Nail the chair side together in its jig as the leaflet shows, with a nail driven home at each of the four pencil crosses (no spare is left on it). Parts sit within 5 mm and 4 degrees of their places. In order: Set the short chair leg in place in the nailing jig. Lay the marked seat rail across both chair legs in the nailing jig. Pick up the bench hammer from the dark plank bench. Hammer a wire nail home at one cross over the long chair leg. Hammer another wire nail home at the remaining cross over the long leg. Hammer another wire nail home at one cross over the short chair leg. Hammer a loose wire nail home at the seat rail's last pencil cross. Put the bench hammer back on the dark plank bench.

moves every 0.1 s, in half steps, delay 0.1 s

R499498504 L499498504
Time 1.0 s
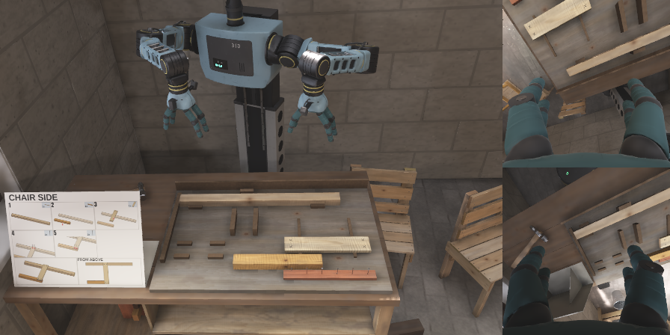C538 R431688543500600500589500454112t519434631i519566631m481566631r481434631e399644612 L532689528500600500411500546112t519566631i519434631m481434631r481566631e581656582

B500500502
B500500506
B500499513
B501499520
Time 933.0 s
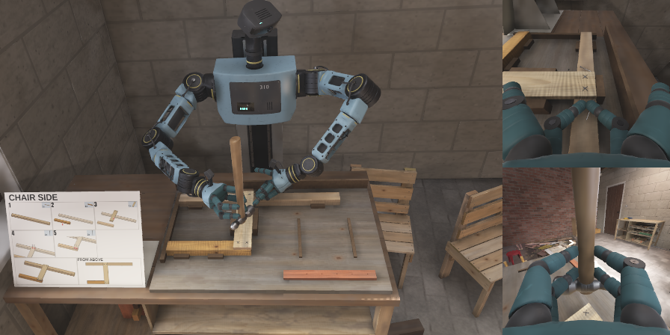C538 R473723481577500436436500423016t519484630i519516631m481517631r481483630e394729584 L485755537412547505506500600112t519591616i519409617m481493630r481507630e580680570

Ri501462475m501462475r501537476 L506498500
Ri501462475m501462475r501537476 L507498501
Ri501462475m501462475r501537476 L508498499
Ri501462475m501462475r501537476 L508498499
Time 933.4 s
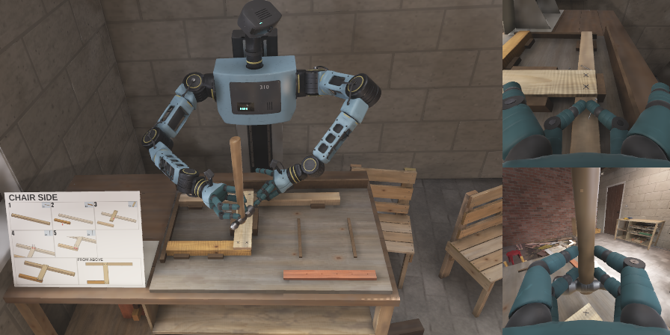C538 R473723481577500436436500423016t519484630i519516631m481517631r481483630e394729584 L486755536412547505506500600112t519591616i519409617m481493630r481507630e580679571

Ri501462475m501462475r501537476 L507498498
Ri501462475m501462475r501537476 L507498498
Ri501462475m501462475r501537476 L506498500
Ri501462475m501462475r501537476 L507498501
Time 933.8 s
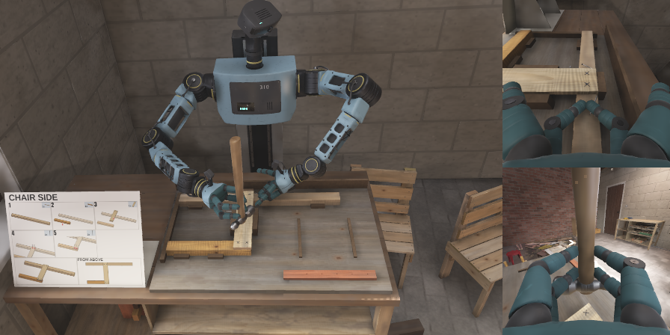C538 R473723481577500436436500423016t519484630i519516631m481517631r481483630e394729584 L488755536412547505506500600112t519591616i519409617m481493630r481507630e581679571

Ri501462475m501462475r501537476 L507498501
Ri501462475m501462475r501537476 L506500500
Ri501462475m501462475r501537476
Ri501462475m501462475r501537476 L502500501500502500500
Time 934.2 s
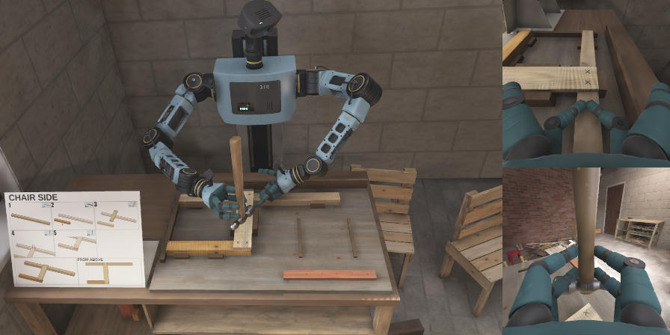C538 R473723481577500436436500423016t519484630i519516631m481517631r481483630e394729584 L489755535412547505506500600112t519591616i519409617m481493630r481507630e581679571

Ri501462475m501462475r501537476 L500498503
Ri501462475m501462475r501537476
Ri501462475m501462475r501537476
Ri501462475m501462475r501537476
Ri501462475m501462475r501537476 L499498502
Ri501462475m501462475r501537476 L497498500
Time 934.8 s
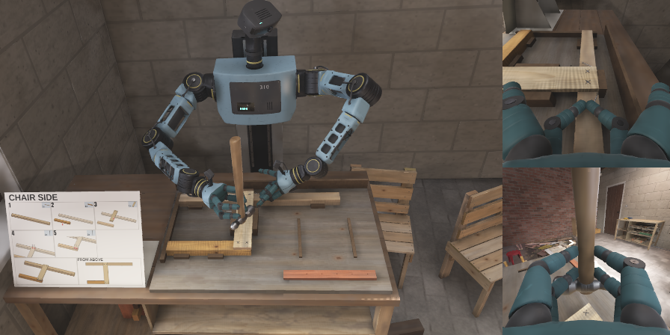C538 R473723481577500436436500423016t519484630i519516631m481517631r481483630e394729584 L489755535412547506507500600112t519591616i519409617m481493630r481507630e581679571

Ri501462475m501462475r501537476 L496498499
Ri501462475m501462475r501537476 L494500498
Ri501462475m501462475r501537476 L494500498
Ri501462475m501462475r501537476
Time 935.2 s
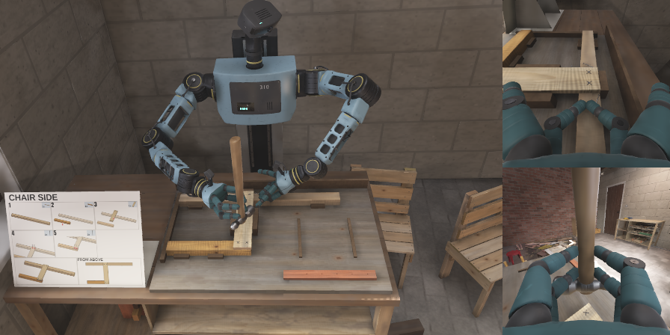C538 R473723481577500436436500423016t519484630i519516631m481517631r481483630e394729584 L488755535412547506507500600112t519591616i519409617m481493630r481507630e580679570

Ri501462475m501462475r501537476
Ri501462475m501462475r501537476
Ri501462475m501462475r501537476
Ri501462475m501462475r501537476
Ri501462475m501462475r501537476
Ri501462475m501462475r501537476
Ri501462475m501462475r501537476
Ri501462475m501462475r501537476
Ri501462475m501462475r501537476 L500500503
Ri501462475m501462475r501537476
Ri501462475m501462475r501537476
Ri501462475m501462475r501537476
Ri501462475m501462475r501537476
Ri501462475m501462475r501537476
Ri501462475m501462475r501537476
Ri501462475m501462475r501537476
Ri501462476m501462475r501537476
Ri501462476m501462475r501537476
Ri501462475m501462475r501537476 L500500503
Ri501462475m501462475r501537476
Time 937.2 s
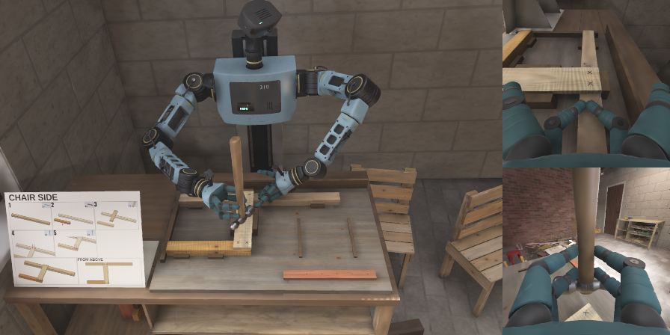C538 R473723481577500436436500423016t519484630i519516631m481517631r481483630e394729584 L488756534412547506507500600112t519591616i519409617m481493630r481507630e580680570

Ri501462475m501462475r501537476 Lm500502499
Ri501462476m501462475r501537476 Lm500504498
Ri501462476m501462475r501537476 Lm500506498
Ri501462475m501462475r501537476 Lm500508497
Ri501462475m501462475r501537476 Lm500504499r500496499
Ri501462475m501462475r501537476 Lm500502499r500497499
Rt499523489i501462476m501462475r501537476 Lm500501499
Ri501462476m501462475r501537476
Ri501462476m501462475r501537476
Rt500523489i501462475m501462475r501537476 L499498502
Ri501463475m501462475r501537476 L500494503500502500500r500495499
Ri501463476m501462475r501537476 L499492504
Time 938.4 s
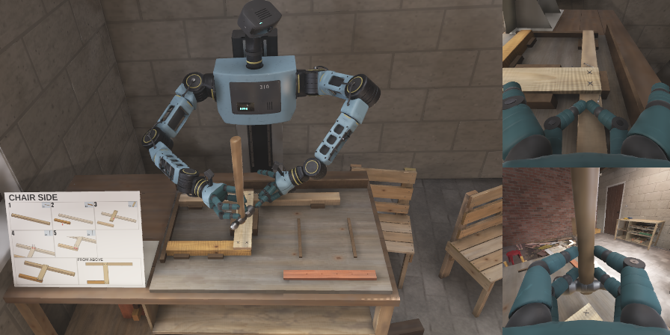C538 R473723481577500436436500423016t518484630i519516631m481517631r481483630e394729584 L488756534412547506507500600112t519591616i519409617m481494630r481507630e579680570

L499490507500506500500r500497499
L497492513500512500500r500498499
L496494517500518500500
L493496520500522500500
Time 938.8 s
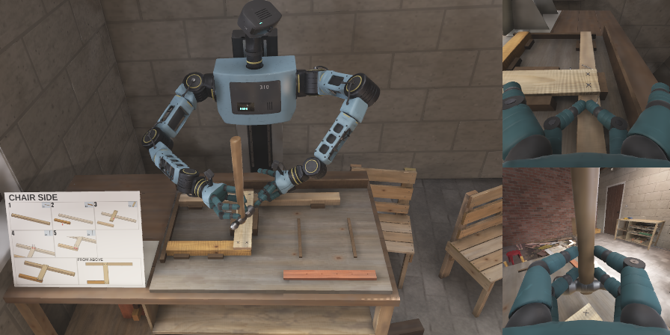C538 R473723481577500436436500423016t518484630i519516631m481517631r481483630e394729584 L487755535412547509511500599112t519591616i519409617m481493630r481506630e579679570

L492498522500522500500r500498499
L493500520500520500500
L496502517499516502500
hold
